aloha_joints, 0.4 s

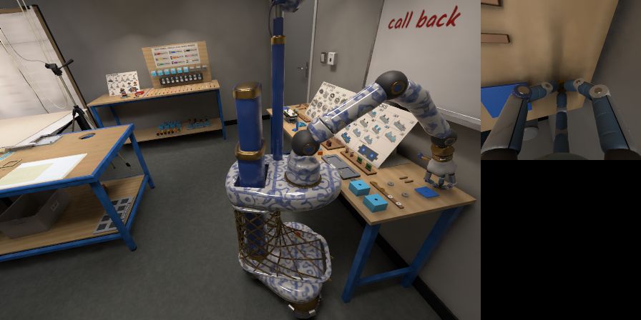R joints -13 47 -4 89 6 25 9, 653 105 742, 32 5 -95, 95 -8 31, 12, tips 0 -13 145, 13 7 145, -13 9 146. Torso joints 430. Base. Camera -1 -765 1392, -23 82 -53, 97 22 -9
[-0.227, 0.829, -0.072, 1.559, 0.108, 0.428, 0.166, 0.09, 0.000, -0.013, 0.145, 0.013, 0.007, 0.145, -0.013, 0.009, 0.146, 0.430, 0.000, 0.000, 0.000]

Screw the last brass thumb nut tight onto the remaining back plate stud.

[-0.226, 0.825, -0.071, 1.571, 0.108, 0.425, 0.165, 0.10, 0.000, -0.017, 0.146, 0.014, 0.008, 0.145, -0.015, 0.009, 0.145, 0.430, 0.000, 0.000, 0.000]
